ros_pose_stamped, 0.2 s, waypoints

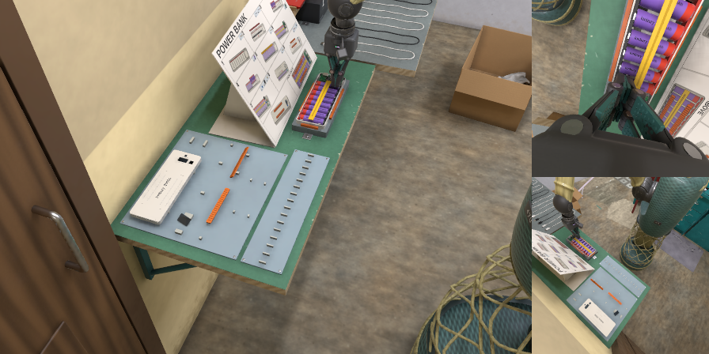R 580 -508 57, 0 -1 -100, 96 -28 0, 0. Camera 650 665 926, 8 -67 -74, -100 -9 -3
pose: {position: {x: 0.5804, y: -0.5076, z: 0.0573}, orientation: {x: 0.800, y: 0.600, z: -0.001, w: 0.004}}
gripper: {position: 0.0000}

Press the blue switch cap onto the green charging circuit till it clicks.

pose: {position: {x: 0.5844, y: -0.4978, z: 0.0686}, orientation: {x: 0.800, y: 0.600, z: 0.002, w: 0.000}}
gripper: {position: 0.0001}
